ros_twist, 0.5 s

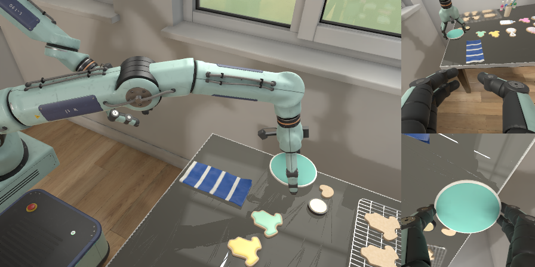R 499 -909 788, 7 -24 -97, 95 31 -1, 131, tips 0 -79 177, 15 73 179, -15 75 178. L 361 -457 917, 11 -78 -62, -99 -8 -8, 40, tips 0 32 176, 15 -30 178, -15 -31 178. Camera -182 -967 1475, 66 36 -66, 49 -87 0

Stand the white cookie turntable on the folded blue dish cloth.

right_twist: {linear: {x: -0.010, y: 0.018, z: 0.060}, angular: {x: 0.02, y: -0.02, z: -0.02}}
right_gripper: {position: 0.116}
right_thumb: {thumb_x: 0.000, thumb_y: 0.000, thumb_z: 0.000}
right_index: {index_x: 0.000, index_y: 0.000, index_z: 0.000}
right_middle: {middle_x: 0.000, middle_y: 0.000, middle_z: 0.000}
left_twist: {linear: {x: 0.000, y: 0.000, z: 0.000}, angular: {x: 0.00, y: 0.00, z: 0.00}}
left_gripper: {position: 0.040}
left_thumb: {thumb_x: 0.000, thumb_y: 0.000, thumb_z: 0.000}
left_index: {index_x: 0.000, index_y: 0.000, index_z: 0.000}
left_middle: {middle_x: 0.000, middle_y: 0.000, middle_z: 0.000}
